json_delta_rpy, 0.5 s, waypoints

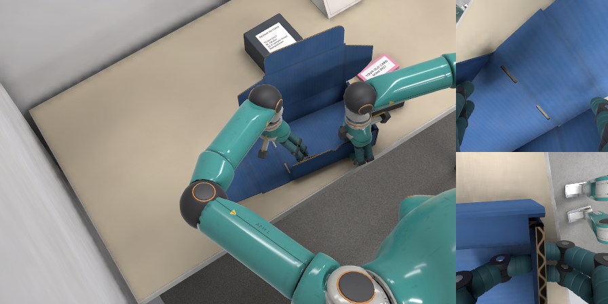R 425 -77 805, -6 1 -100, -99 14 6, 0, tips 0 -7 127, 12 8 129, -12 9 128. L 521 96 852, -1 -6 -100, 76 65 -5, 126, tips 0 75 146, 12 -71 147, -12 -73 147. Base. Camera -159 493 2315, 44 -18 -88, -52 -85 -9

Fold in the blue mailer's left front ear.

{"right": {"position": {"x": -1.7, "y": -0.6, "z": -9.2}, "rotation": {"roll": -0.2, "pitch": 0.4, "yaw": -0.1}, "thumb": {"thumb_x": 0.0, "thumb_y": 13.4, "thumb_z": -8.7}, "index": {"index_x": 0.0, "index_y": -13.3, "index_z": -6.3}, "middle": {"middle_x": 0.0, "middle_y": -12.5, "middle_z": -6.8}}, "left": {"position": {"x": 32.8, "y": 79.7, "z": 29.2}, "rotation": {"roll": -0.8, "pitch": -1.6, "yaw": 3.1}, "thumb": {"thumb_x": 0.0, "thumb_y": -0.1, "thumb_z": 0.0}, "index": {"index_x": 0.0, "index_y": -2.9, "index_z": -1.4}, "middle": {"middle_x": 0.0, "middle_y": 0.1, "middle_z": -0.3}}, "base": {"forward": 0.0, "left": 0.1, "turn_left": 0.0}}
